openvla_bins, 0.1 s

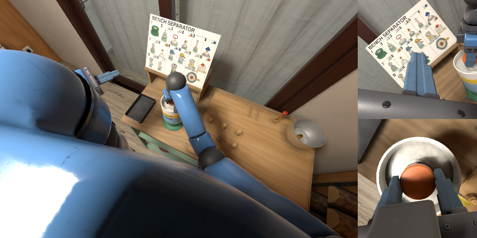R -33 -104 757, -10 16 98, 95 -28 14, 50. L -235 -166 527, 71 -51 48, 40 86 32, 0. Base. Camera 882, 0 -44 -90

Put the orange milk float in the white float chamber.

128 129 129 128 128 128 128 128 128 128 128 128 128 0 128 128 128
